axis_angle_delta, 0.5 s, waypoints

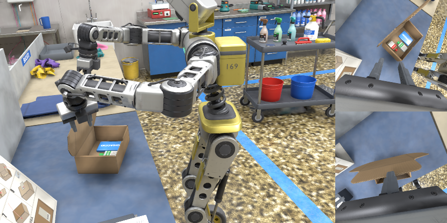R 499 97 314, 18 -1 -98, -7 -100 0, 0. L 467 333 263, 15 -50 -86, -88 -47 12, 41. Base. Camera 164 1201 703, 2 -91 -42, -100 0 -5

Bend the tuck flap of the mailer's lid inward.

right position: -3.5 0.5 -5.5; rotation: -0.17 0.98 0.04 0.9
left position: 7.0 1.0 -2.0; rotation: -0.29 -0.28 -0.91 26.9
base: 0.0 0.0 0.0
